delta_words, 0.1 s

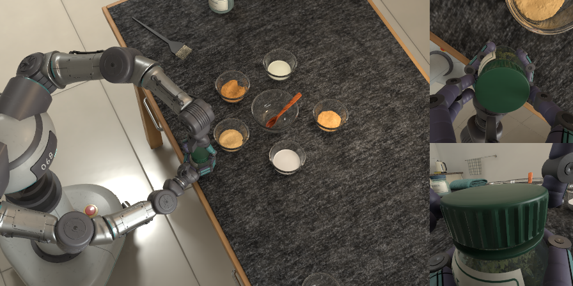R -60 1596 801, 63 0 78, 78 0 -63, 25, tips 0 -21 94, 8 16 95, -8 16 95. L -77 1554 781, 0 100 0, 88 0 -48, 48, tips 0 30 96, 8 -29 97, -8 -30 97. Camera 1628, -2 89 46, 100 3 0

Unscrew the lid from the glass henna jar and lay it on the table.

R right 0 close 15t500530484i500475489m500475488 L close 21t500483497i500514498m500516498
